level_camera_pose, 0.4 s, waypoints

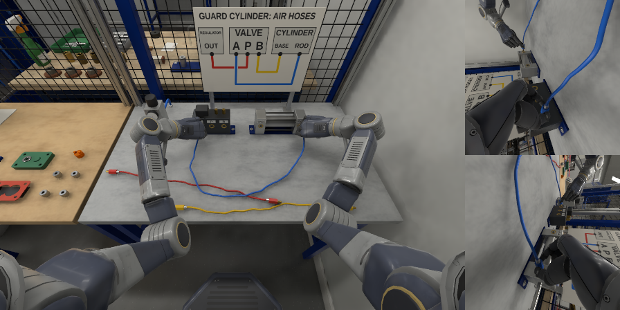R 276 533 535, 0 71 71, -100 0 0, 4, tips 16 33 124, 16 60 125, 6 45 62, -10 43 55, -22 42 51. L -135 535 534, 0 67 74, -100 0 0, 4, tips 15 -35 124, 15 -62 125, 6 -45 62, -10 -43 56, -22 -42 51. Base. Head 0 52. Camera 594, 0 79 62, 100 0 0
R569633384500571571400500500004t500500500i500500500m500500500r500500500l500500500 L466634383500567574400500500004t500500500i500500500m500500500r500500500l500500500 B500500500 E500500

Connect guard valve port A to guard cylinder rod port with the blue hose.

R569633385500572569400500500000t502517494i503484494m500499501l501499501 L466634385499569572400500500000t502484494i503516494r500501500l501501501
